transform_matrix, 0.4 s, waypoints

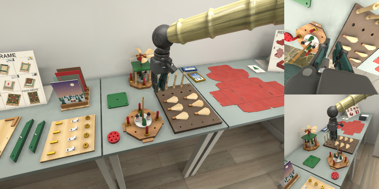R 671 27 166, -2 1 -100, 50 -87 -1, 20. Camera 133 14 575, 74 13 -66, 17 -99 0
matrix: 0.866 0.499 -0.016 0.671 0.500 -0.866 0.006 0.027 -0.011 -0.014 -1.000 0.166; gripper: 0.020

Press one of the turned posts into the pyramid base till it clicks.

matrix: 0.866 0.499 -0.007 0.820 0.499 -0.866 -0.001 0.037 -0.007 -0.003 -1.000 0.177
